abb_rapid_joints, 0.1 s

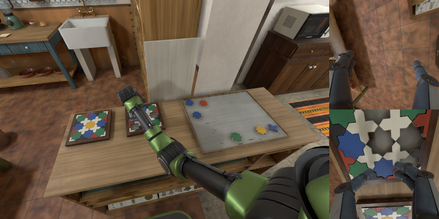R joints -27 41 72 -16 -77 -156, 688 53 850, -2 0 -100, -100 -2 2, 47, tips 0 -33 146, 12 31 147, -12 31 147. L joints 73 -20 119 0 -112 -1, 166 492 650, 13 42 -90, -27 -86 -44, 126, tips 0 75 145, 12 -74 147, -12 -74 146. Torso joints 494. Base. Head -12 47. Camera 111 -15 1499, 66 -14 -73, -21 -98 0
T_ROB_R: MoveAbsJ [-26.7,40.7,72.4,-16.2,-77.2,-155.9], vmax, fine, tool0;
T_ROB_R: g_MoveTo 47.1;
T_ROB_R: Set_thumb [0.0,-33.4,145.6];
T_ROB_R: Set_index [11.5,31.1,146.6];
T_ROB_R: Set_middle [-11.5,30.6,146.9];
T_ROB_L: MoveAbsJ [72.8,-20.5,118.6,0.0,-111.8,-0.6], vmax, fine, tool0;
T_ROB_L: g_MoveTo 126.1;
T_ROB_L: Set_thumb [0.0,75.0,145.1];
T_ROB_L: Set_index [11.5,-74.1,146.8];
T_ROB_L: Set_middle [-11.5,-73.8,146.5];
Set_torso [493.9];
Set_base [0.0,0.0,0.0];
Set_head [-12.0,47.1];

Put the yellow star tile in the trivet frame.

T_ROB_R: MoveAbsJ [-24.2,36.9,81.1,-17.4,-82.7,-155.2], vmax, fine, tool0;
T_ROB_R: g_MoveTo 46.4;
T_ROB_R: Set_thumb [0.0,-32.8,145.6];
T_ROB_R: Set_index [11.5,31.5,146.6];
T_ROB_R: Set_middle [-11.5,30.9,146.9];
T_ROB_L: Set_thumb [0.0,75.2,145.0];
T_ROB_L: Set_index [11.5,-73.9,146.1];
T_ROB_L: Set_middle [-11.5,-73.9,146.2];
